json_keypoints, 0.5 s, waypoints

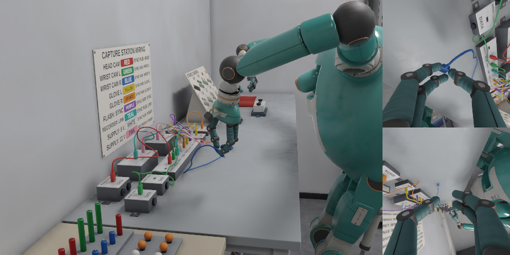R 415 -308 1005, -12 74 -67, -97 7 25, 23, tips 0 -21 145, 12 19 147, -12 19 147. L 413 426 948, 20 -24 -95, 80 -52 30, 4, tips 0 12 146, 12 -16 147, -12 -3 145. Base. Camera 228 1518 1275, 23 -94 -24, -97 -23 -3
{"right": {"points": [429.1, -395.8, 1084.9, 435.5, -309.0, 999.6, 394.2, -306.1, 1010.1], "thumb": [0.0, -20.6, 145.5], "index": [11.5, 19.3, 146.8], "middle": [-11.5, 19.2, 146.7]}, "left": {"points": [388.5, 454.6, 1061.9, 422.5, 420.0, 951.5, 403.0, 432.7, 944.2], "thumb": [0.0, 12.2, 145.5], "index": [11.5, -15.8, 147.1], "middle": [-11.5, -2.6, 145.2]}, "base": [0.0, 0.0, 0.000]}

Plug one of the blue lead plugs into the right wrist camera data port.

{"right": {"points": [428.9, -396.6, 1084.7, 435.3, -309.7, 999.4, 394.0, -306.9, 1009.9], "thumb": [0.0, -19.9, 144.8], "index": [11.5, 19.1, 146.8], "middle": [-11.5, 19.5, 146.8]}, "left": {"points": [388.4, 453.7, 1062.0, 420.7, 420.4, 950.8, 404.7, 430.8, 944.9], "thumb": [0.0, 8.7, 144.3], "index": [11.5, -10.7, 145.6], "middle": [-11.5, -2.5, 145.2]}, "base": [-0.5, 12.2, 0.000]}
